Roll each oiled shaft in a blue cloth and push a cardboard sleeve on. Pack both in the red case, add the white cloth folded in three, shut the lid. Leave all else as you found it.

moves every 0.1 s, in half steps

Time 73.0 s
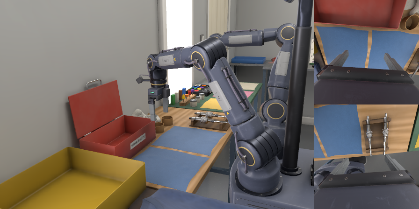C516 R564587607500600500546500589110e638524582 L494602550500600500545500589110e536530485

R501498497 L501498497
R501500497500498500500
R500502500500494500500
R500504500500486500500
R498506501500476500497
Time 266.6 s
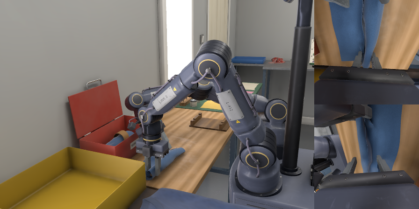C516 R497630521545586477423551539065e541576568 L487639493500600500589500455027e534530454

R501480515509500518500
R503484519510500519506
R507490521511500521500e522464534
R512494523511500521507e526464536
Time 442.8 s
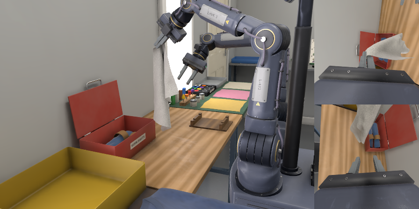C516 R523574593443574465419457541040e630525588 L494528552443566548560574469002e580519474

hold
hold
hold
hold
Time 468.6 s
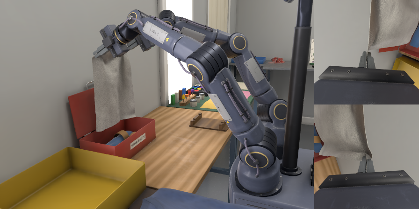C516 R458533579421550536454413520002e577531570 L435533533423550539544586476002e531532457

hold
hold
hold
hold
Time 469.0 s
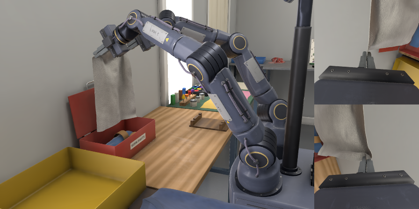C516 R458533579421550536454413520002e577531570 L435533533423550539544586476002e531532457

hold
hold
R501500502 L501500502
R499504503 L499502503502498499500
R497508504 L497506504
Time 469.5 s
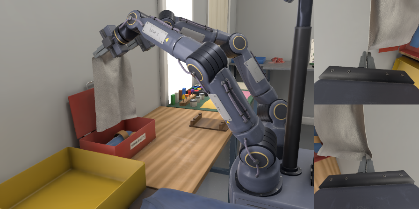C516 R458533579421550536454413520002e577532570 L435533533423550539545586477002e530532457

R496510505500502500500 L496508505500500500500
R492512506500504500500 L491514505
R490516507 L489516506
R489518508501504502500 L489518506
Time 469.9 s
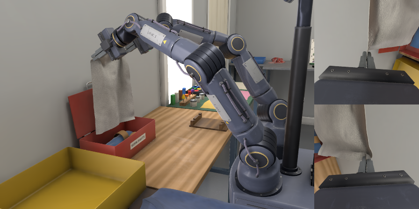C516 R456536580422550537454414521002e575533570 L433536534423550539545586477002e529533458

R490516507 L489516506
R489516506500504500500 L489516506
R490516507 L489516506
R494518505 L493516504
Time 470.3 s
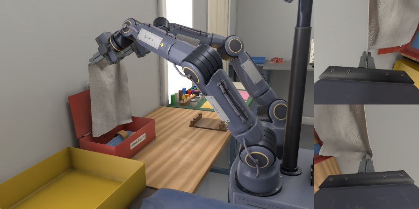C516 R453540582423550539455413522002e573534569 L430540535423550539545586477002e527534459

R497516504500502500500 L496516502
R503516501 L503516501499500498500
R504520500497500499500 L504520500
R506520499496500497500 L506520499499500498500
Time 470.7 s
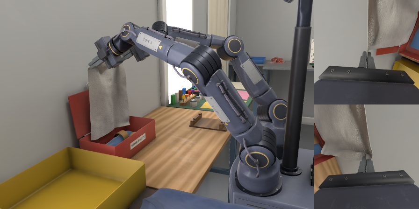C516 R453544582423550539455414522002e573534570 L429544536423551539546586476002e527534458

R508520498 L505520497499500498500
R510520497499500498500 L507520496498500496500
R510520497498500496500 L510520497
R512518496 L514518497498500496500
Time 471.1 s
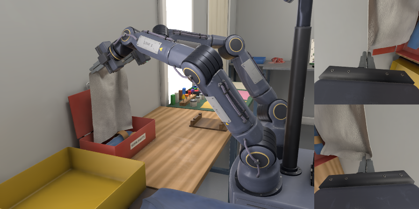C516 R454549582424553539453415524002e574533570 L430549535424553538547585475002e528534457

R515518494498500496500e505498509 L515516494498500496500
R519516493498500496500 L518514491498500496500
R523516492497500495500 L521516489497500495500
R524516490497500495500 L524516490497500495500
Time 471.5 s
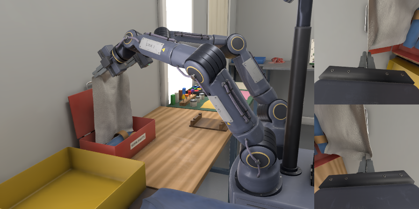C516 R457553580426555538450417525002e577532572 L433553533426556537550583474002e530533455

R522518491497500495500 L525516491497500495500
R522516491497500495500 L522516491497500495500
R522516491497500495500 L519518490497500495500
R521516489497500495500 L521516489497500495500
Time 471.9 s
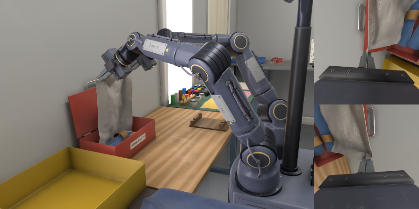C516 R461557578428559537447419526002e580531572 L437557531428559536553580472002e532532453

R522516491497502495500 L522514491497500495500
R522516491497500495500 L523516492497500495500
R522518491497500495500 L522518491497498495500
R519520490497500495500 L521518489
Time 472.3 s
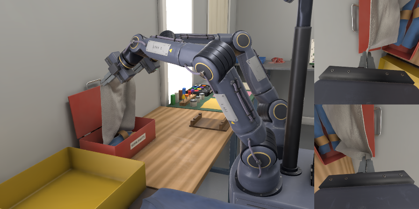C516 R465561576430562536444422528002e582529573 L441560529430563535556578471002e535530451

R521518489 L521520489497500495500
R522518491498500496500 L519518490
R520518492495500496500 L520516492497500495500
R520518492495500496500 L520516492
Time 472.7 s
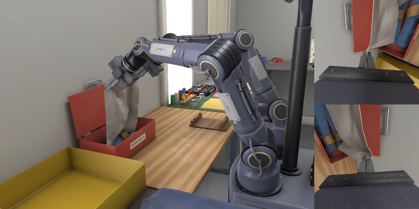C516 R469565574432565535442424529002e585528573 L445564527432565534558576470002e538529449

R520518492497500495500 L520518492497500495500
R522518491 L522520491497500495500
R521520489497500495500 L522518491497500495500
R522520491497500495500 L521520489497500495500
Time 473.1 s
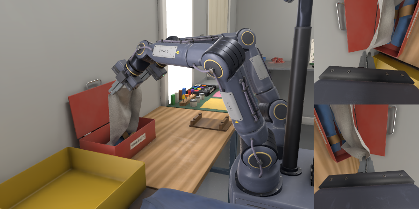C516 R473569572434568534440426530002e587527573 L449569525434568533561573469002e540529448

R520518492497500495500 L521518489
R519516493498500496500 L520516492498500496500
R517512493498500496500 L517512493498500496500
R512510496 L511508494498500496500
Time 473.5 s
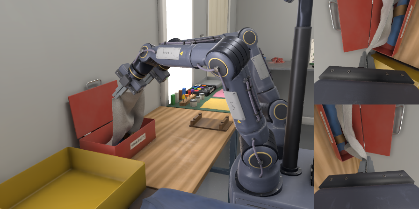C516 R476573570437570533437429531002e588527574 L453572523436570532562571468002e543528447

R507506496 L507506496
R505502497 L506502499
hold
hold
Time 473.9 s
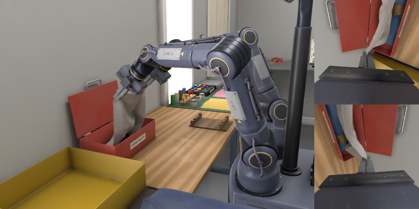C516 R477574570437570533437429531002e589526574 L454573523437571531563571467002e543528447

hold
hold
hold
hold
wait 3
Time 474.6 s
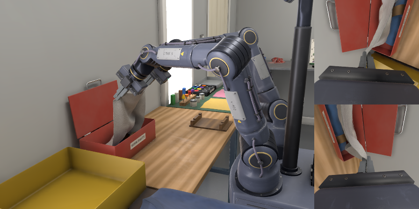C516 R477574570437570533437429531002e589526574 L454573523437571531563571467002e543528447

R501494502 L500494500
R497490504 L498490501
R496482505501500502500 L495482503501500502500
R493476508 L491474505502500504500
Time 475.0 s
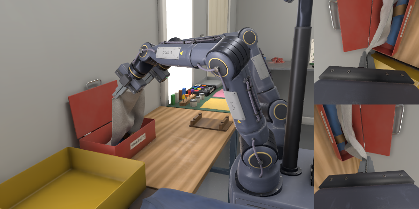C516 R476571570436570533437428531002e588527574 L452571523436570532562571468002e543528447

R489466510502500504500 L486464507503500505500
R484460513503500505500 L482458509503500505500
R482454514504500507500 L481454510503500505500
R483452516501500506500 L480452508503500505500
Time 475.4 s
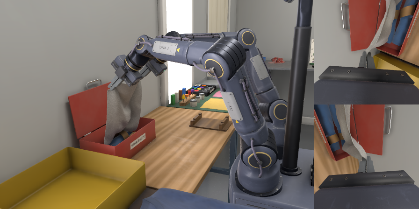C516 R472563573434567534440426530002e587527573 L448562525434567533560574469002e541528448

R483450516501500506500 L478452509503500505500e477510508
R482452514503500505500 L478452509503500505500e475510509
R481454512503500505500 L480454508503500505500
R486454512503500505500 L484456508503500505500
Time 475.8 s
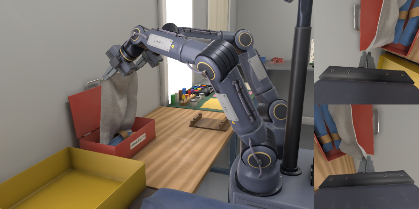C516 R468553576432564535443423529002e584528573 L443553527432564535557576470002e536530450

R489454513503500505500 L486454507503500505500
R492454511503500505500 L489452506503500505500
R497452508503500505500 L496452505503500505500
R504452507503500505500 L503452505
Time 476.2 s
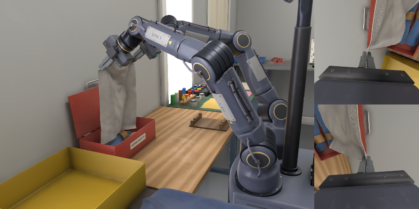C516 R466543578429561536445421527002e581529572 L441543528430561536554579472002e534531453

R507454505 L506454503502498504500
R509456504501502502500 L509456504
R513458504501502502500 L513458502501500502500
R517460502501500502500 L516460501
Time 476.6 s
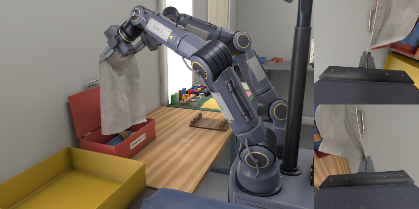C516 R468535579429560537446420527002e581530570 L442535528429560536554580472002e534530455

R525466500500498500500 L522464500500500500500
R533474499498498496500 L531472499498500496500
R542484498496498493500 L541484497496500493500
R546492498495498491500 L547492496495500491500
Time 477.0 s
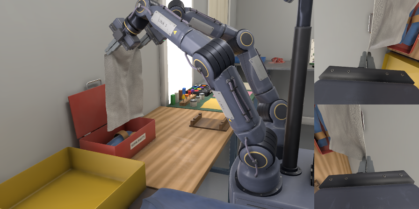C516 R474530579430563535443422527002e584528571 L449530528431563535556577471002e535529456

R550498496494496489500 L550498496495500491500
R552500495494496489500 L552500495494500489500
R554502495494496488500 L554502495494500488500
R555502494494498488500 L555502494494500488500
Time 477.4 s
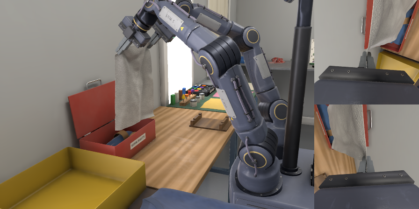C516 R485530578435569530437428528002e591526574 L459530527436570532562572468002e539528455

R554502495494498488500 L554502495494500488500
R553506493494496488500 L553504493494500488500
R546510496494498488500 L545508495494500488500
R536514499494500488500 L536514499494500488500
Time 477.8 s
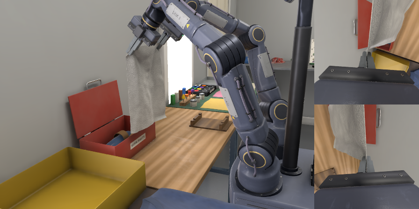C516 R495532577441576526430435530002e597524576 L469532526442576529568565465002e542527454

R526520502495502487500 L526522502494500488500
R522526502495502487500 L522528502494500488500
R518532504494504488500 L517532502494500488500
R514534506494506488500 L513534504494500488500
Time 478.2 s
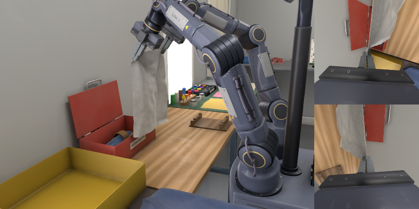C516 R498537577447582524426442534002e598524577 L473537527448582526573558463002e541527455

R512534505494506488500 L511534503494500488500
R511534503494504488500 L511534503494500488500
R511528503494502489500 L511528503494500489500
R508522503495502491500 L508520503495500491500
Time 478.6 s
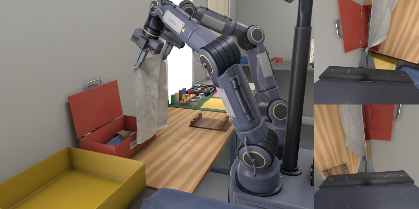C516 R500545579456587522422451539002e597525578 L474545528456587522578549460002e539527456

R505514502497502495500 L505512502497500495500
R504508500498502496500 L504508500498500496500
R504502500 L504504500
hold
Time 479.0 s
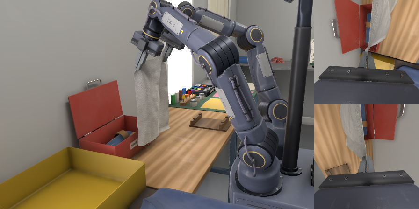C516 R500547579458588521421453540002e596525578 L475546528458588521579547460002e538528457

hold
hold
hold
hold
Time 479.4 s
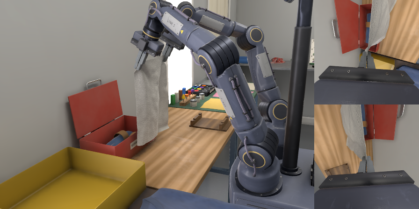C516 R500547579458588521421453540002e596525578 L475546528458588521579547460002e538528457

hold
hold
hold
hold
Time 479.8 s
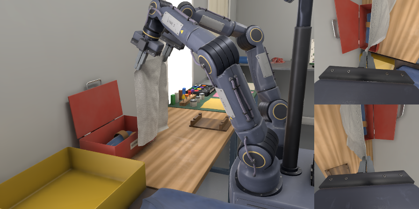C516 R500547579458588521421453540002e596525578 L475546528458588521579547460002e538528457

hold
hold
hold
hold
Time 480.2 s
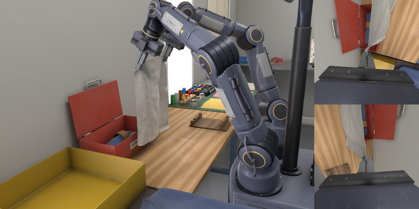C516 R500547579458588521421453540002e596525578 L475546528458588521579547460002e538528457

hold
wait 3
R504502500 L504502498
R506508499 L505508497499500498500
R509516495499500498500 L509516495e497502490
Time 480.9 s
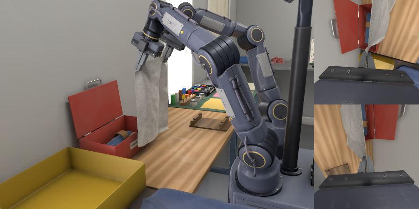C516 R501548579458588521421453540002e597525578 L475548528459589521579546459002e539528456

R511522494498500496500 L512522494498498496500
R512528494497500495500 L514528493497500495500
R517532493497500495500 L517530493497500495500
R517532493497500495500 L517532493497500495500
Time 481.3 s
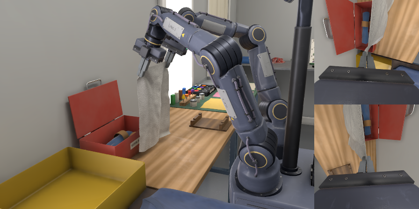C516 R503554577462590520420457541002e599524579 L478554526461590519580543459002e540528454

R518530491497500495500 L518530491497500495500
R519526490497500495500 L519526490497500495500
R523524488497500495500 L523524488497500495500
R528520488497500495500 L528520488497500495500
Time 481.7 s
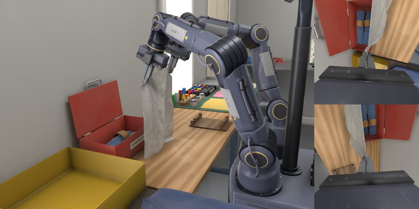C516 R507560575465592518418460542002e602524580 L482560524465592517582539458002e542527451

R531516486497500495500 L528514485497500495500
R532514483497500495500 L532514483496500493500
R532512483496500493500 L532514483496500493500
R532514483496500493500 L533514485497500495500
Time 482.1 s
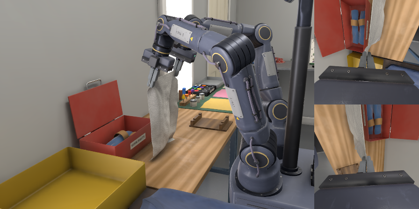C516 R513563572469594516417465542002e606523581 L488563521469594515584535457002e546526449

R533514485496500493500 L532514483497500495500
R531514486497500495500 L532514483497500495500
R528516485497500495500 L528514485496500493500
R527518486497500495500 L528518488
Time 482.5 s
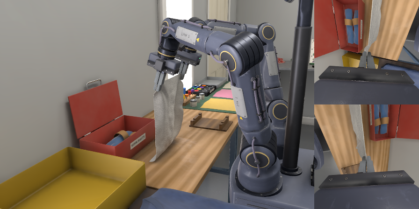C516 R519567569473595515415469543002e609523581 L494566518473595513585530457002e551525446

R525520487497500495500 L525520487497500495500
R524522490497500495500 L523522488497500495500
R521524489 L521522489497500495500
R521522489498500496500 L521522489498500496500
